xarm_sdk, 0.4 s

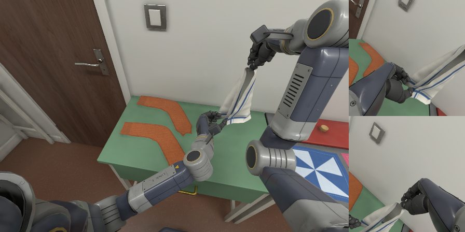R 591 -136 1202, 31 6 -95, 93 20 31, 0, tips 15 39 125, 22 50 126, 4 49 125, -12 47 122, -28 49 109. L 536 -84 991, 66 -70 -27, -73 -68 0, 17, tips 16 -32 123, 21 -63 125, 4 -66 125, -12 -67 122, -28 -69 109. Base. Camera 111 15 1455, 65 13 -75, 19 -98 0
right.set_servo_cartesian([590.6, -135.9, 1202.1, 161.7, 0.2, 102.2])
right.set_gripper_position(0)
right.move_thumb(15.4, 38.9, 124.5)
right.move_index(22.5, 50.1, 125.5)
right.move_middle(4.3, 48.9, 125.5)
right.move_ring(-12.5, 46.8, 122.0)
right.move_little(-27.6, 48.8, 109.4)
left.set_servo_cartesian([536.4, -84.0, 991.2, 179.9, -74.2, -46.9])
left.set_gripper_position(152)
left.move_thumb(15.6, -32.4, 123.2)
left.move_index(20.9, -63.3, 124.7)
left.move_middle(3.9, -65.7, 124.6)
left.move_ring(-12.4, -66.8, 121.8)
left.move_little(-27.5, -69.1, 109.2)
base.move(0.0, 0.0, 0.0)

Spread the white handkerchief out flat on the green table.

right.set_servo_cartesian([590.2, -135.7, 1202.4, 161.7, 0.2, 102.2])
right.move_thumb(17.0, 57.9, 117.0)
right.move_index(20.0, 38.3, 120.4)
right.move_middle(4.7, 44.0, 123.1)
right.move_little(-27.0, 49.1, 109.3)
left.set_servo_cartesian([544.5, -92.2, 988.0, 179.7, -74.0, -46.8])
left.set_gripper_position(211)
left.move_thumb(15.2, -27.9, 123.8)
left.move_index(20.9, -65.7, 125.1)
left.move_middle(3.9, -66.4, 125.6)
left.move_little(-27.5, -68.9, 109.1)
base.move(-0.2, -0.3, 0.0)
